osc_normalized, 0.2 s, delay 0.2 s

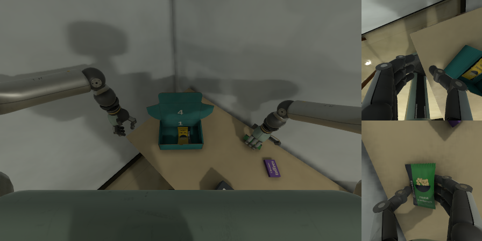R 467 -436 18, 0 1 -100, -72 70 1, 45, tips 0 -31 144, 23 30 146, 0 31 147, -23 31 146. L 478 282 150, -6 -5 -100, 41 -91 2, 30, tips 0 25 145, 23 -23 147, 0 -23 146, -23 -23 147. Base. Head 0 57. Camera 125 0 777, 54 0 -84, 0 -100 0

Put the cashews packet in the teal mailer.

[0.011, -0.013, 0.003, 0.015, 0.017, -0.001, 0.51, 0.000, 0.025, -0.008, 0.000, -0.020, -0.006, 0.000, -0.019, -0.006, 0.000, -0.018, -0.006, 0.000, 0.000, 0.000, 0.000, 0.000, 0.000, 0.52, 0.000, 0.000, 0.000, 0.000, 0.000, 0.000, 0.000, 0.000, 0.000, 0.000, 0.000, 0.000, 0.000, 0.000, 0.000, 0.000, 0.000]
